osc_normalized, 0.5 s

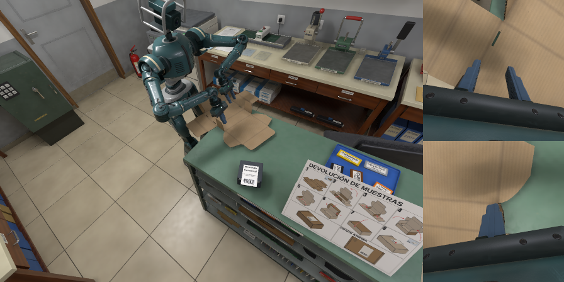R 500 -124 933, 38 0 -93, 1 -100 0, 0. L 397 124 895, 47 0 -89, 0 -100 1, 45. Base. Camera 1019 -816 1786, -44 47 -76, 80 59 -10

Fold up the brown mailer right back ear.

[0.000, 0.000, 0.000, 0.000, 0.000, 0.000, 0.99, 0.098, -0.005, -0.099, -0.001, -0.015, 0.000, 0.17, 0.000, 0.000, 0.000]
